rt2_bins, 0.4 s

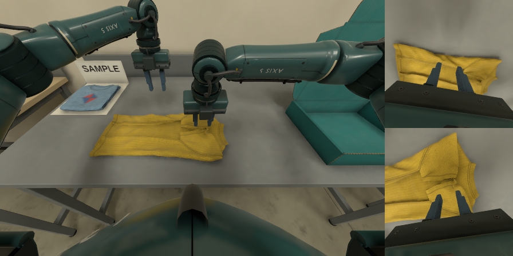R 431 -34 86, 25 -1 -97, 2 -100 1, 33. L 570 130 136, -3 0 -100, 1 -100 0, 36. Base. Head 0 45. Camera 111 0 380, 71 0 -71, 0 -100 0

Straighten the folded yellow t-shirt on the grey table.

0 139 116 92 128 137 127 178 128 128 128 128 128 128 171 128 128 128 128 128
